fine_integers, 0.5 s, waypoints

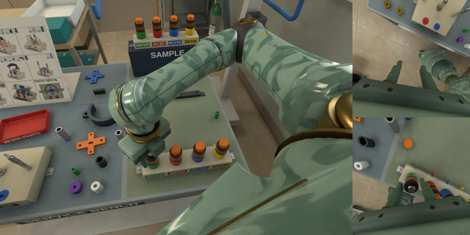R 325 -120 935, 1 0 -100, 16 -99 0, 45. L 399 366 1082, 0 0 -100, -35 -94 0, 47. Base. Head -39 52. Camera 128 -47 1357, 48 -38 -79, -63 -78 0
32547,-11961,93502,31268,2571,115,4465,39870,36584,108233,30893,-5505,-46,4702,0,0,0,-6756,9080

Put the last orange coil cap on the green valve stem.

37147,-11884,95921,31412,-1758,69,3765,39867,36573,108244,30894,-5504,-44,4702,0,-4,3,-6751,9079
